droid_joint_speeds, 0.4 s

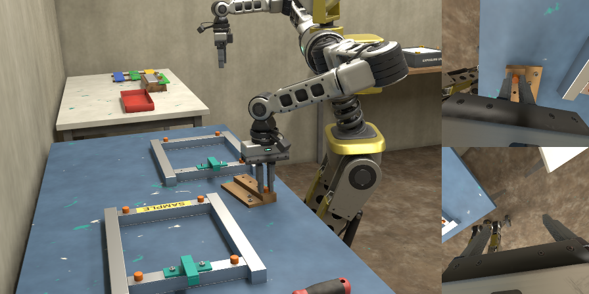R joints -25 116 29 98 113 -87 20, 403 -405 228, 0 0 -100, 0 -100 0, 110. L joints 72 110 -93 127 -98 70 -52, 234 442 38, 0 0 -100, 94 33 0, 15. Torso joints 420. Base. Camera 221 1638 533, 10 -95 -31, -100 -9 -5

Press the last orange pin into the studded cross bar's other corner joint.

[0.00, 0.00, 0.00, 0.00, 0.00, 0.00, 0.00, 0.00, 0.03, 0.04, 0.11, 0.03, 0.08, 0.11, -0.02, 1.00, 0.000, 0.000, 0.000, 0.000]
